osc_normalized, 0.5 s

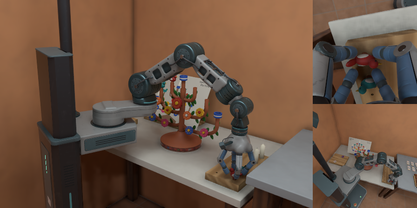R 395 -457 68, 0 0 -100, 59 81 0, 44, tips 0 -32 158, 32 0 157, 0 32 158, -32 0 157. Base. Camera -502 -1307 712, 50 81 -30, 85 -52 2

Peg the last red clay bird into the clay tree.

[-0.001, 0.003, -0.073, 0.000, 0.000, 0.000, 0.44, 0.000, 0.000, 0.000, 0.000, 0.000, 0.000, 0.000, 0.000, 0.000, 0.000, 0.000, 0.000, 0.000, 0.000, 0.000]
